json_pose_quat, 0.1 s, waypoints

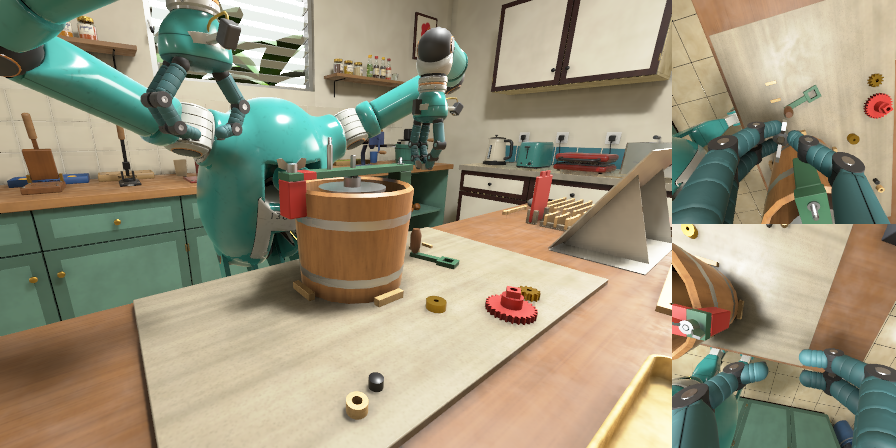R 431 -284 287, -2 -1 -100, 29 -96 0, 29, tips 0 -24 129, 12 22 131, -12 23 131. L 422 194 235, 0 0 -100, 95 -31 0, 6, tips 0 12 145, 12 -10 146, -12 -13 147. Base. Camera 889 -399 296, -78 56 -28, 59 81 0
{"right": {"position": [0.431, -0.284, 0.287], "rotation": [0.003, 0.989, 0.147, -0.010], "gripper": 0.029, "thumb": [0.000, -0.024, 0.129], "index": [0.012, 0.022, 0.131], "middle": [-0.012, 0.023, 0.131]}, "left": {"position": [0.422, 0.194, 0.235], "rotation": [0.002, 0.809, 0.588, 0.001], "gripper": 0.006, "thumb": [0.000, 0.012, 0.145], "index": [0.012, -0.010, 0.146], "middle": [-0.012, -0.013, 0.147]}, "base": [0.000, 0.000, 0.000]}

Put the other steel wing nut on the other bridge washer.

{"right": {"rotation": [0.008, 0.989, 0.147, -0.007], "gripper": 0.030, "thumb": [0.000, -0.024, 0.130], "middle": [-0.012, 0.023, 0.130]}, "left": {"position": [0.424, 0.124, 0.275], "rotation": [0.003, 0.826, 0.563, 0.000], "gripper": 0.000, "thumb": [0.000, -0.002, 0.139], "index": [0.012, -0.002, 0.143], "middle": [-0.012, 0.001, 0.141]}}
